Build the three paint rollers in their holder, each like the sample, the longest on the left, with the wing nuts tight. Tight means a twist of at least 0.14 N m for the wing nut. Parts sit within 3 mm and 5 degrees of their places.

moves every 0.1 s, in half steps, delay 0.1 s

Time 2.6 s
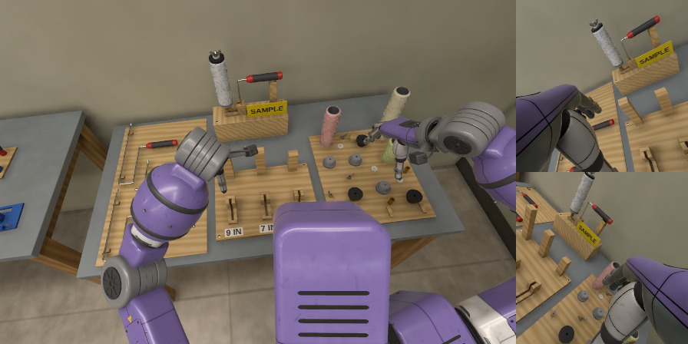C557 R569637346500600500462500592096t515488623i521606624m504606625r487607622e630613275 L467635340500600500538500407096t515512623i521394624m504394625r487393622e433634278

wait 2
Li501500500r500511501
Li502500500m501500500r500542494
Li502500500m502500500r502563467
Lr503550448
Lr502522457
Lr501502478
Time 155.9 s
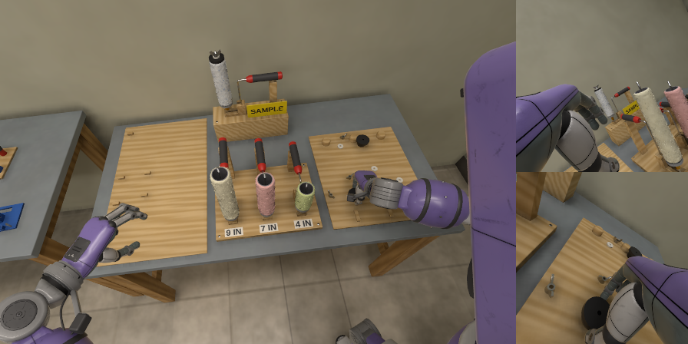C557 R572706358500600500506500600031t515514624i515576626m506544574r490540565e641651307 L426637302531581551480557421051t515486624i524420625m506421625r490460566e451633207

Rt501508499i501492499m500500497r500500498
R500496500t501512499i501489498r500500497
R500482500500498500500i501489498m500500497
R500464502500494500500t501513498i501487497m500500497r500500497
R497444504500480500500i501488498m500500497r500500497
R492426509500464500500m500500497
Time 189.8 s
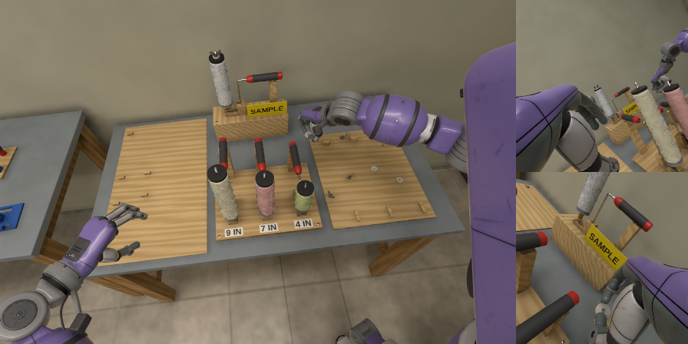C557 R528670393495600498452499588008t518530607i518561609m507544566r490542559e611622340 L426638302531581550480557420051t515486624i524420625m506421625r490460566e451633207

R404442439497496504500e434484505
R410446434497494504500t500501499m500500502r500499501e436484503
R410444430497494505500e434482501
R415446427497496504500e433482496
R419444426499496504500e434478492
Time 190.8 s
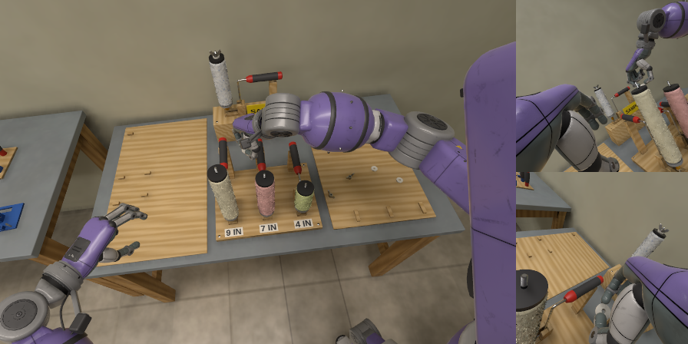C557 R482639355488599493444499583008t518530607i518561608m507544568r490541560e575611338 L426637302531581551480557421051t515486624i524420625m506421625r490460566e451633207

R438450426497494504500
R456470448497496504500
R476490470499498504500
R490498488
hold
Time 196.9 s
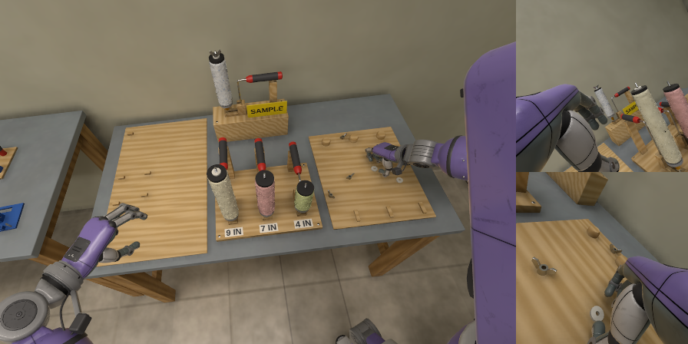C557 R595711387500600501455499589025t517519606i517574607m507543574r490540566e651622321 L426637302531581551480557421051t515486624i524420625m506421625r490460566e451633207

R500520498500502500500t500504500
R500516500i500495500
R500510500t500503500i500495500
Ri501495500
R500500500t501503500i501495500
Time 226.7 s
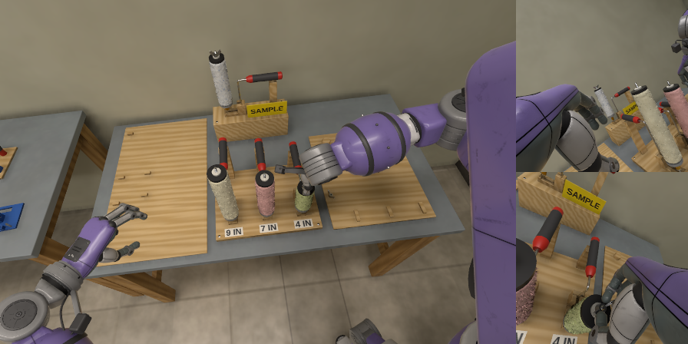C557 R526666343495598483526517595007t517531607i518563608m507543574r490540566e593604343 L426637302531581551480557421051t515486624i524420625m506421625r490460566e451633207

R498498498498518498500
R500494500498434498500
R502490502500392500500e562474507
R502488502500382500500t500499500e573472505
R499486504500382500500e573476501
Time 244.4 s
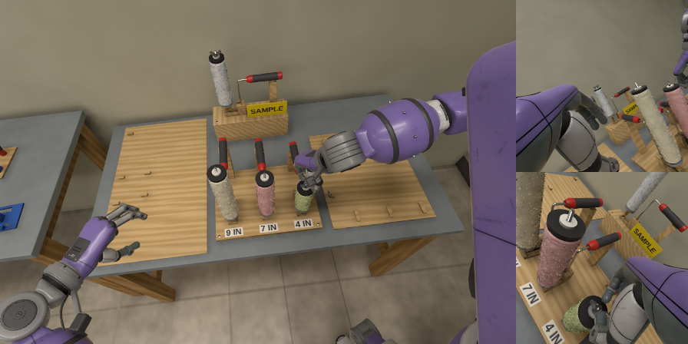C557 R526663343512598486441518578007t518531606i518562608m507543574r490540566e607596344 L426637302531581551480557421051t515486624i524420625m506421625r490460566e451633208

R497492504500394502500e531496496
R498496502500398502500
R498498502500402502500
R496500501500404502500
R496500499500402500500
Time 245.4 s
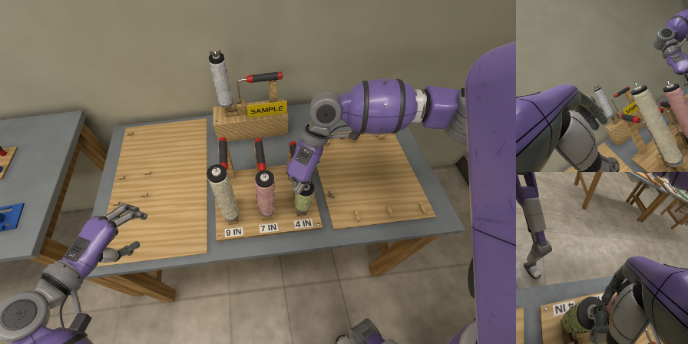C557 R524662344508599514449517415007t518531606i518562608m507543574r490540566e602601344 L426637302531581550480557420051t515486624i524420625m506421625r490460566e451633207

R500522498500404498500e432508492
R500518502502488498500e488504498
R501512504502572498500e544502505
R503506505500610498500e570498506
R503502505500616500500
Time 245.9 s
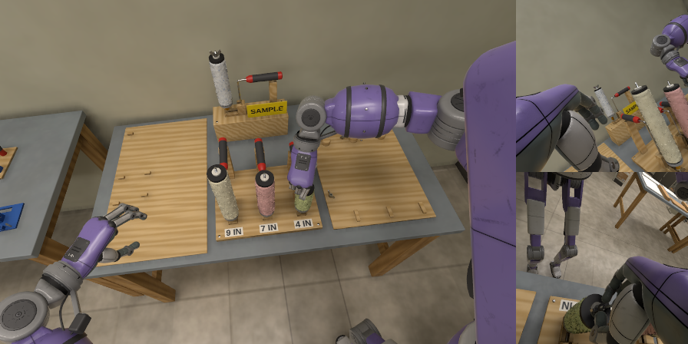C557 R524666344507599516463517409007t518531606i518562608m507543574r490540566e594604343 L426637302531581550480557420051t515486624i524420625m506421625r490460566e451633207

R502498502502616502500e573482501
R502498502502614502500
R502498500500608502500
R502498500500602502500
R502498500500596502500t500501500e519470498
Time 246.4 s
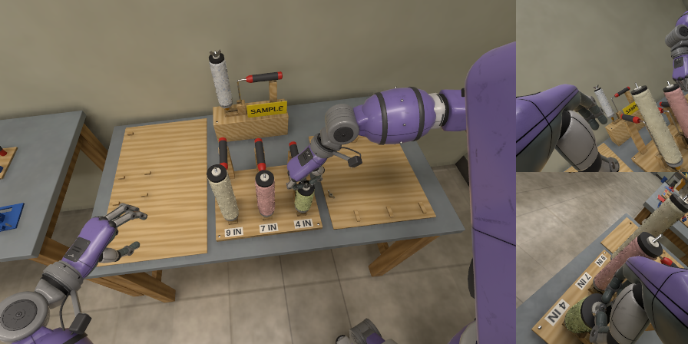C557 R525667344518598501402518493007t517531607i518563608m507543574r490540566e612599343 L426637302531581551480557421051t515486624i524420625m506421625r490460566e451633207

R502500500500590502500
R502500498502592502500
R502500498500600500500e481496502
R500500498500606500500
R500500498500612500500t501501499
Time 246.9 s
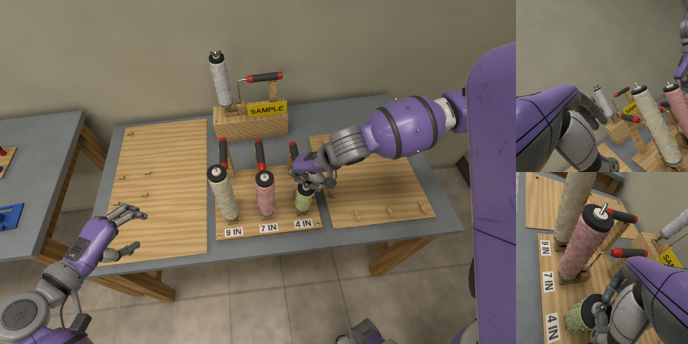C557 R526667344513598487427518565007t517531607i518563608m507543574r490540566e612596343 L426637302531581550480557420051t515486624i524420625m506421625r490460566e451633208

R500500498500614500500e438506503
R500500498500618498500
R503500496500616498500t502501499
R501500496500616498500e428516493
R501500496500604498500
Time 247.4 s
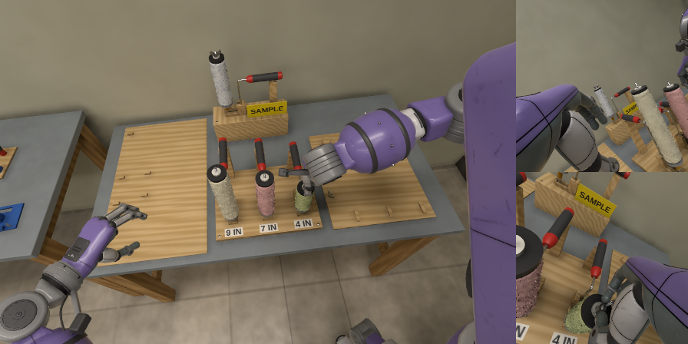C557 R525667343493598483531518593007t518531606i518562608m507543574r490540566e593599343 L426637302531581551480557421051t515486624i524420625m506421625r490460566e451633207

R500496498500530498500
R500494500498442498500e528484504
R502490502500396498500t500501500
R502488502500384500500t499500501
R500486502500382500500
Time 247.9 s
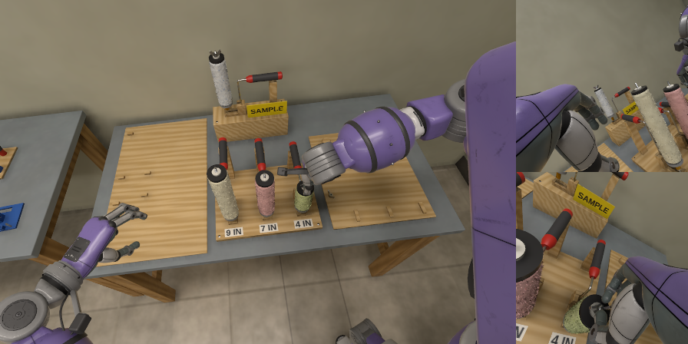C557 R525665343500598482501518598006t519532606i518562608m507543574r490540566e596598344 L426637302531581551480557421051t515486624i524420625m506421625r490460566e451633207

R498486502500384500500
R498488500500386500500
R498492502498390502500e546490495
R498494502498392502500
R498496502500398502500
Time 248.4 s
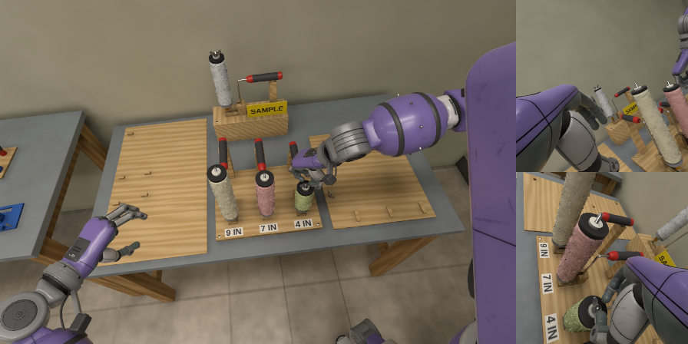C557 R526662344517598492411518542006t518532607i518562608m507543574r490540566e613595343 L426637302531581551480557421051t515486624i524420625m506421625r490460566e451633207

R498498502500420502500
R498500502500458502500
hold
hold
R500498500498460500500
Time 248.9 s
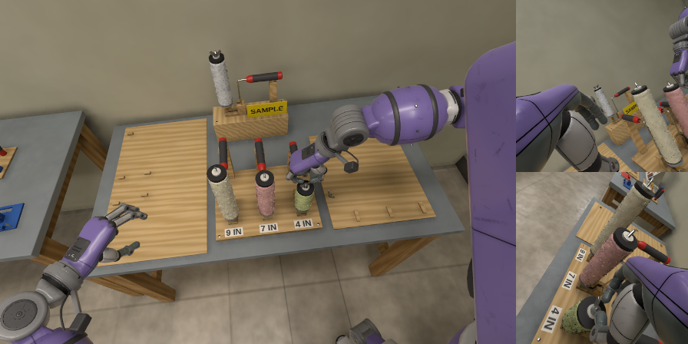C557 R525662344517599499402517507006t518532607i518562608m507543574r490540566e614596343 L426637302531581551480557421051t515486624i524420625m506421625r490460566e451633207

R498498500500420498500
R498498500500398500500
R498500498500388500500e448518503
R498504498500386500500
R498506498500384500500
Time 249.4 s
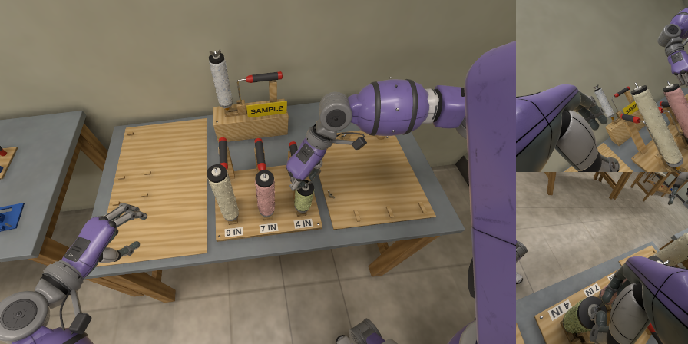C557 R525662344512599513434517427006t518532607i518562608m507543574r490540566e604601344 L426637302531581551480557421051t515486624i524420625m506421625r490460566e451632207

R498516498500382500500e421514496
R498522498500388498500e422508492
R500520498502454498500e466506497
R500514502502544498500e526504503
R503506505502600498500e560498506
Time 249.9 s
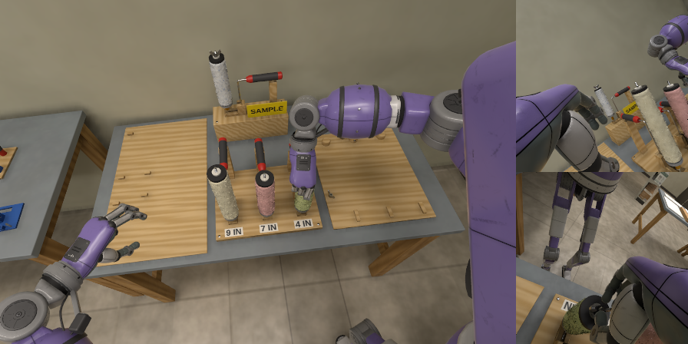C557 R524666344504599517480517404006t518532607i518562608m507543574r490540566e593604343 L426638302531581551480557421051t515486624i524420625m506421625r490460566e451633207

R503502505500616500500
R501500504500614502500
R502502502500614502500e566480499
R502500502500608502500
R502500500500604502500
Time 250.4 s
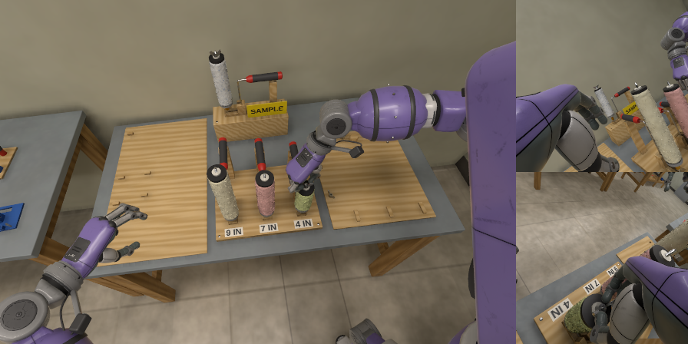C557 R525666344517598507410518460007t517532607i518562608m507543574r490540566e608601343 L426637302531581551480557421051t515486624i524420625m506421625r490460566e451633207

R502500500500596500500
R502500500500596500500t501500499
R502500498502598500500
R502500498502604500500
R502500498500606500500
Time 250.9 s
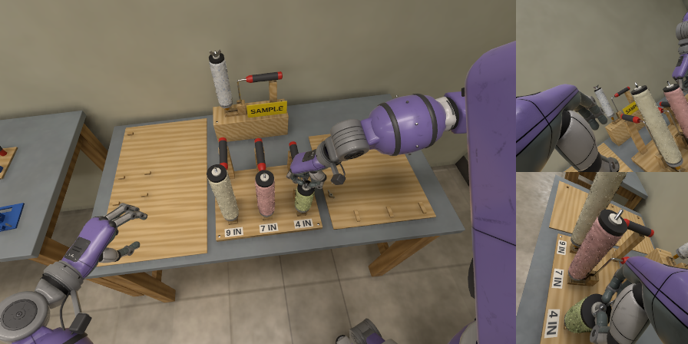C557 R526666344516598491413518547007t517531606i518563608m507543574r490540566e613598343 L426637302531581551480557421051t515486624i524420625m506421625r490460566e451633207

R502500498500612500500
R500500498502614500500e440510504
R500500498502614500500t501500500
R500500498500616498500e427512497
R501500496498616498500
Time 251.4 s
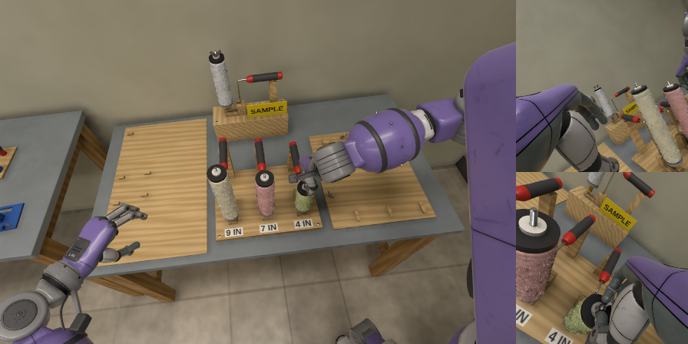C557 R525666343499598482496518598007t517531606i518562608m507543574r490540566e602601344 L426637302531581550480557420051t515486624i524420625m506421625r490460566e451633207

R501500496500614498500
R501498496500550498500
R500496500500458498500
R502492502500400498500
R502488502500384498500
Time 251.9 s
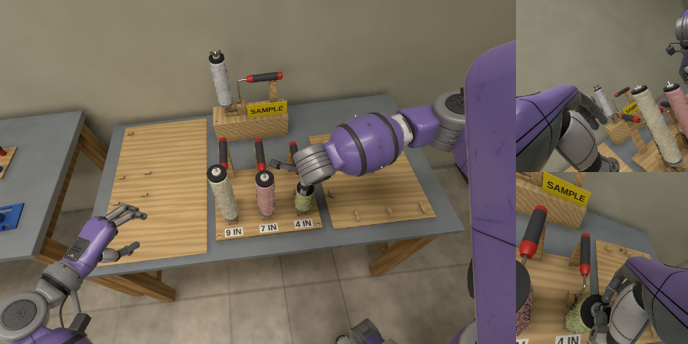C557 R525666343497598483518518597007t518531606i518562608m507543574r490540566e596603343 L426637302531581551480557421051t515486624i524420625m506421625r490460566e451633208

R500486502500382500500e573478503
R498486502498384500500t499500500e569476500
R498486502500384500500e564482497
R498490502500382500500e550488496
R498494502500386502500e538494496
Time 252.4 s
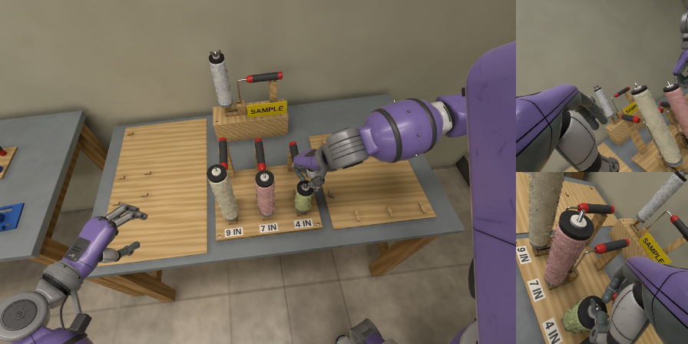C557 R526662344515598489423518561007t517531606i518562608m507543574r490540566e612598343 L426637302531581551480557421051t515486624i524420625m506421625r490460566e451633207

R498496502498394502500
R498496502498400502500
R496500499498400500500
R496500499500398500500
R496500499500392500500
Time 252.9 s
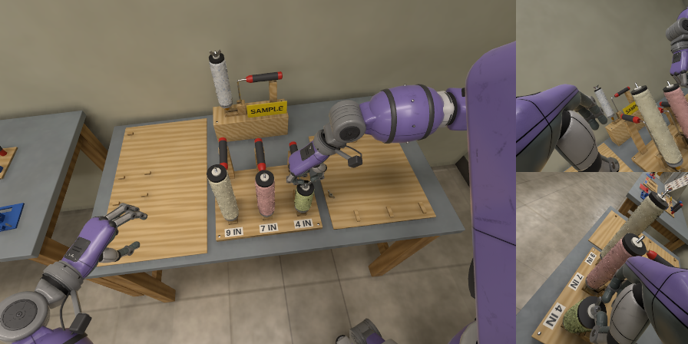C557 R525662344518598503403518481007t517531606i518562608m507543574r490540566e613599343 L426637302531581551480557421051t515486624i524420625m506421625r490460566e451633207

R498502500500386500500e440516504
R498504498500382500500
R498510498500384500500
R499518496500382500500e420510493
R501522496500394498500e428504491
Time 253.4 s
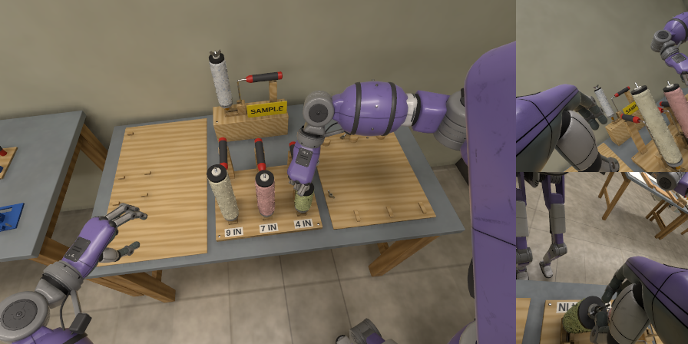C557 R524664344503599516479517404007t517531606i518562608m507543574r490540566e594605343 L426637302531581550480557420051t515486624i524420625m506421625r490460566e451633207

R500514500500438498500
R500506500500478498500
hold
hold
hold
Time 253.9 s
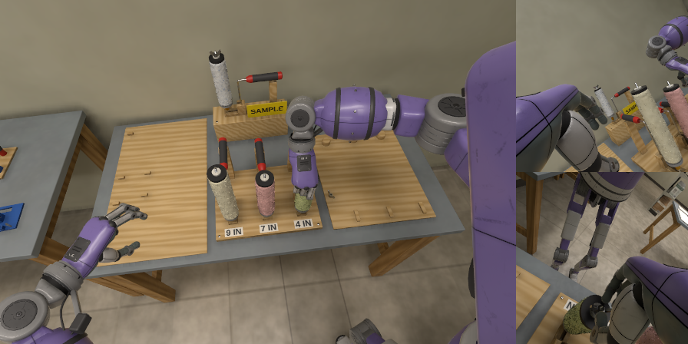C557 R524665344499599517507517402007t517531606i518562608m507543574r490540566e588605342 L426637302531581551480557421051t515486624i524420625m506421625r490460566e451633207

hold
R500500502
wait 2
R500500502500506500500
R502504502502546500500
R504508503502590500500e562500509
